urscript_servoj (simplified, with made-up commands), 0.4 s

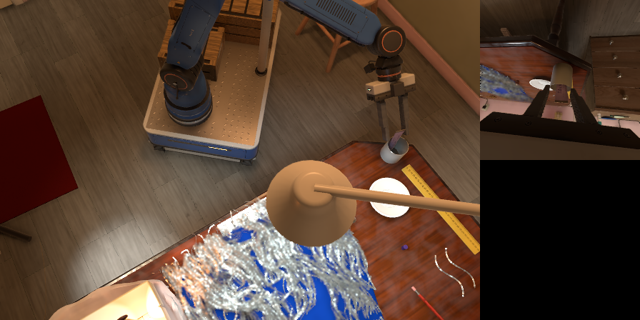R joints -82 14 96 126 -50 -98, 548 676 93, 67 36 -65, -47 88 0, 53. Camera 1161 296 1178, -38 -5 -92, -17 98 1
servoj([-1.4285, 0.2394, 1.6786, 2.2043, -0.8712, -1.7032])
rq_move(150)

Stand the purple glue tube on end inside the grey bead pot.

servoj([-1.4713, 0.1909, 1.6585, 2.2408, -0.9448, -1.7408])
